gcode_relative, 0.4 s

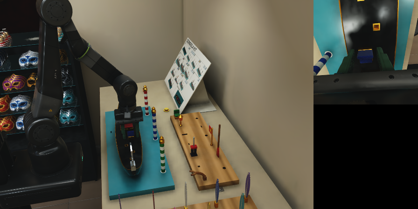R 391 33 76, 0 0 -100, -100 0 0, 44. Base. Camera 353 -1007 805, 13 86 -50, 98 -18 -5

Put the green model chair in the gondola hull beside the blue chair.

G91 G1 X1.1 Y0.5 Z42.3
